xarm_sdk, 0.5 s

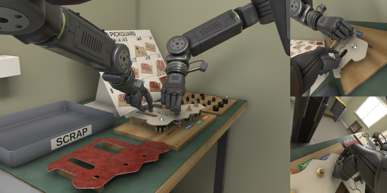R 439 -25 29, -4 4 -100, -66 75 5, 8, tips 14 25 90, 15 54 91, 5 37 62, -9 34 55, -18 33 50. L 494 78 33, 15 -2 -99, -32 95 -7, 0, tips 28 -66 80, 24 -95 101, 5 -33 54, -8 -32 50, -19 -32 46. Base. Camera -68 461 273, 78 -57 -26, -59 -81 1
right.set_servo_cartesian([438.7, -25.0, 28.9, 176.9, 0.0, -138.7])
right.set_gripper_position(82)
right.move_thumb(14.3, 24.8, 90.0)
right.move_index(14.6, 53.8, 91.3)
right.move_middle(5.5, 36.6, 61.8)
right.move_ring(-8.7, 33.6, 55.3)
right.move_little(-18.3, 32.9, 49.8)
left.set_servo_cartesian([493.8, 78.3, 32.7, -176.0, 7.8, -160.9])
left.set_gripper_position(0)
left.move_thumb(27.5, -65.7, 79.8)
left.move_index(23.8, -95.0, 100.8)
left.move_middle(4.6, -33.3, 54.1)
left.move_ring(-8.3, -31.9, 49.6)
left.move_little(-18.5, -32.0, 45.9)
base.move(0.0, 0.0, 0.0)

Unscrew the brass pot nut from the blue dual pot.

right.set_servo_cartesian([441.5, -27.5, 28.9, 175.9, 0.0, -186.4])
right.set_gripper_position(62)
right.move_thumb(14.5, 26.9, 89.8)
right.move_index(15.2, 52.1, 91.1)
right.move_middle(5.5, 36.7, 61.4)
right.move_ring(-8.8, 34.1, 55.1)
right.move_little(-18.0, 32.9, 49.2)
left.set_servo_cartesian([493.3, 82.7, 18.1, -179.9, 8.1, -161.5])
left.set_gripper_position(3)
left.move_thumb(27.5, -65.8, 79.6)
left.move_index(22.8, -61.9, 105.9)
left.move_middle(4.6, -33.3, 54.0)
left.move_ring(-8.4, -32.0, 49.5)
left.move_little(-18.4, -31.6, 46.3)
